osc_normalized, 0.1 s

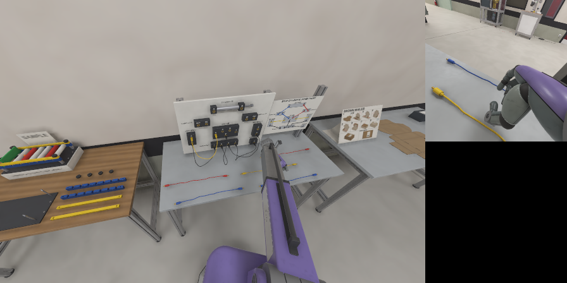R 739 -173 70, 25 -38 -89, -83 -55 0, 12, tips 17 26 104, 17 69 105, 6 36 87, -9 32 78, -18 32 71. Base. Camera 33 193 920, 70 15 -70, 21 -98 0

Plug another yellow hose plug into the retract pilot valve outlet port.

[0.006, -0.006, -0.007, 0.000, 0.000, 0.000, 0.76, 0.000, 0.000, 0.000, 0.000, 0.000, 0.000, 0.000, 0.000, 0.000, 0.000, 0.000, 0.000, 0.000, 0.000, 0.000, 0.086, -0.106, 0.000]
